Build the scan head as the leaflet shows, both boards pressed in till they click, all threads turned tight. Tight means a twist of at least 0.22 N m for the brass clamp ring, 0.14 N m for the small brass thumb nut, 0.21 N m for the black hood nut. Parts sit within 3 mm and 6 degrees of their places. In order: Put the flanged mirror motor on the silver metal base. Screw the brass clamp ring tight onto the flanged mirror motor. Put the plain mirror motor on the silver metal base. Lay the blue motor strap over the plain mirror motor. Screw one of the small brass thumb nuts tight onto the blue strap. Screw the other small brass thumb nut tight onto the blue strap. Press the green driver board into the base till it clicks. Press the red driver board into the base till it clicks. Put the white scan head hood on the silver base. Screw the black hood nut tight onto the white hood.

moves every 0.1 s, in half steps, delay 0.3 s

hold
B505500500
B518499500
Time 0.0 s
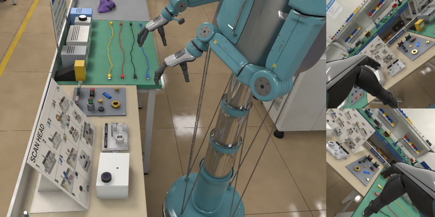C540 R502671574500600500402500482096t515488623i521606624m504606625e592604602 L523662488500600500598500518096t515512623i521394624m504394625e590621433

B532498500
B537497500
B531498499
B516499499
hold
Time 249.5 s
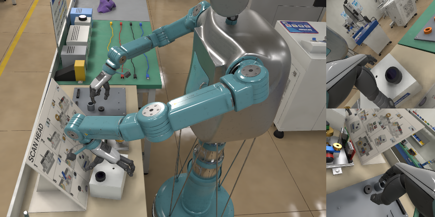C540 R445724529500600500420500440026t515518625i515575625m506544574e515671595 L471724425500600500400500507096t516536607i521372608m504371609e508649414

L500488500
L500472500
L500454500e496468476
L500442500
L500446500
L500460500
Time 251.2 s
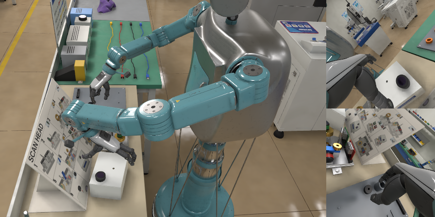C540 R445724529500600500420500440026t515518625i515575625m506544574e515671595 L471710425500600500400500507096t515532612i522376613m504373612e508640407

hold
hold
hold
hold
hold
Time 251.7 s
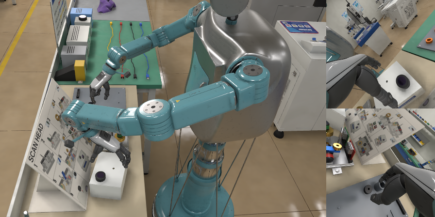C540 R445724529500600500420500440026t515518625i515575625m506544574e515671595 L471710425500600500400500507096t516512623i523394624m507394625e508640407

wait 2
L498498499501490498500t500492502i500508502m500503500
L499496497501476498500t500487502i500514502m500508500
L499498495500452500500t500485501i500516501m500512500
L499500495500428500500t499489500i500512500m500512500
L498500492500414500500t499491500i500511500m500512500e523506455
L496498491500408500500t500489500i500505500m500512500
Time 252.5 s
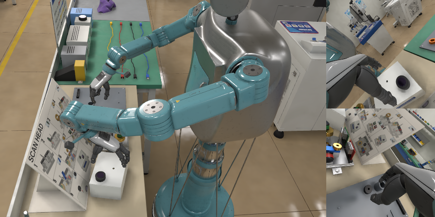C540 R445724529500600500420500440026t515518625i515575625m506544574e515671595 L471709425500600500400500495085t516502625i523405626m506399625e508641405

R500500500 L496498491500408500500t500496500i500504500m500511500
L498500492500408500500t500498500i501504500m500505500e551504428
L498500492502406501500t500498500m500504500
L498500492502406501500i500502500
L498500492500408500500t500497500e568494434
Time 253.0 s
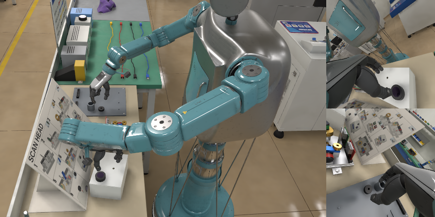C540 R445724529500600500420500440026t515518625i515575625m506544574e515671595 L470709423500600499434500425056t515489625i523418626m506418625e518643390

L498500492500408500500t500494499i499504499m500504499
L497500493502408501500t500499500i500501500m500500499
L498502492502408501500i500499500m500499500
L498502492500416500500t500502500e547476465
L497500493500424500500
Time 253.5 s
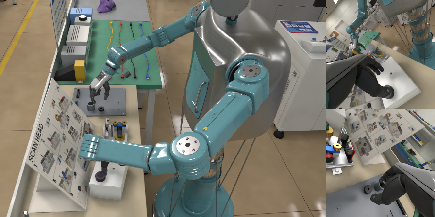C540 R445724529500600500420500440026t515518625i515575625m506544574e515671595 L469709420500600499514499401047t515484624i523422625m506422625e535641373

L498498496502428501500
L499500497502430501500
L499500495502430501500
L497500493500426500500
L495500492500420500500
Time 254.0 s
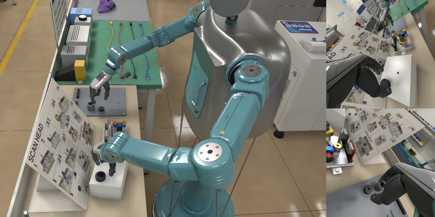C540 R445724529500600500420500440026t515518625i515575625m506544574e515671595 L469709419500600499577499436050t515486624i524420625m506421625e544637367

L492498493500414500500
L494498491499408502500
L495500492499406502500
L495500492499406502500
L495500492500408500500e448528543
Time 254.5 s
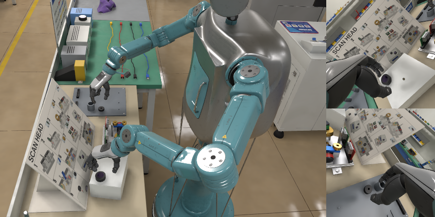C540 R446724529500600500420500440026t515518625i515575625m506544574e515671595 L468709417501600500600499502050t515486624i524420625m506421625e543643369

L496500491500412500500e447524549
L497500493498426499500e456522546
L499502497498448499500
L501502498500470500500
L501502498500486500500
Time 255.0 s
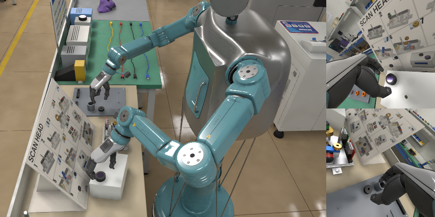C540 R445724529500600500420500440026t515518625i515575625m506544574e515671595 L467709415500600500566500575050t515486624i524420625m506421625e531651380

hold
hold
hold
hold
hold
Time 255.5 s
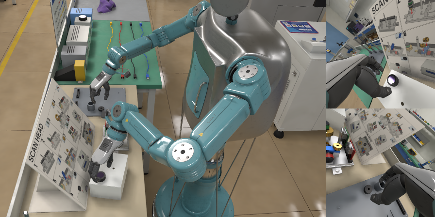C540 R445724529500600500420500440026t515518625i515575625m506544574e515671595 L467709414500600500550500587050t515486624i524420625m506421625e529653383

hold
L496506502t500496500i500501500m500501500
L491514506t501485498i500507499m500507499
L488526509t500496500i500502500m500502500
L488532509t500502500
L491530506500502500500
L496520502t500504500
L500510500
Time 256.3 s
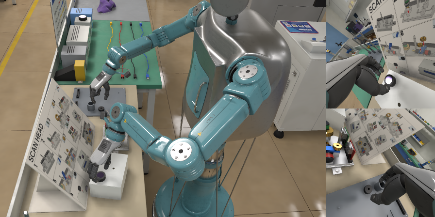C540 R445724529500600500420500440026t515518625i515575625m506544574e515671595 L465713416500600500550500586039t515478624i524424625m506424625e528655386

L500504500
hold
hold
hold
L500504500
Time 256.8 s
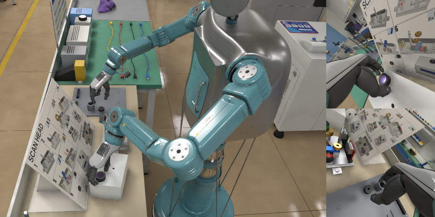C540 R445724529500600500420500440026t515518625i515575625m506544574e515671595 L464717416500600500551500586045t515483624i524423625m506423625e528656386

L500510500
L500512500
hold
L500500500
hold
Li501501500
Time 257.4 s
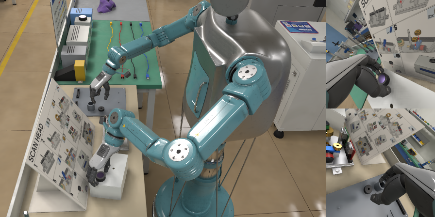C540 R446724529500600500420500440026t515518625i515575625m506544574e515671595 L464718416500600500551500586045t515484624i523423625m506423625e528657387

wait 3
Lt500496500i499504500m500504500
Lt500495500i499505500m500505500
L501500498i500505500m500505500
Lt500496500i500505500m500505500
Lt500497500i500505500m500505500
Lt500497500i500505500m500505500
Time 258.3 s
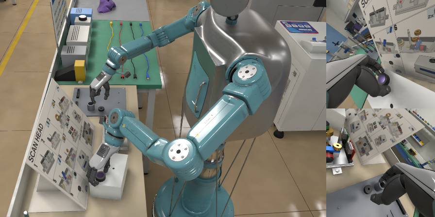C540 R445724529500600500420500440026t515518625i515575625m506544574e515671595 L464718416500600500551500586038t515480624i524427625m506427625e528657387

Lt500499500i499500500m500500501
Lt501486497i499506498m500505498
Lt503467489i498515495m499514494
Lt506452477i497524491m499523489
Lt506453476i497525491m499523489
Lt506452475i497527490m499525488
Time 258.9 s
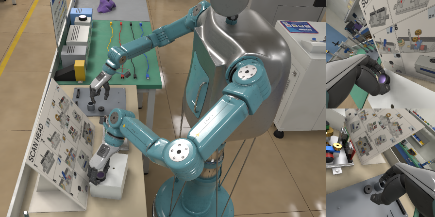C540 R445724529500600500420500440026t515518625i515575625m506544574e515671595 L464718416500600500551500586029t515477624i523432625m506432625e528657387

Lt506453475
hold
Li494525490
hold
hold
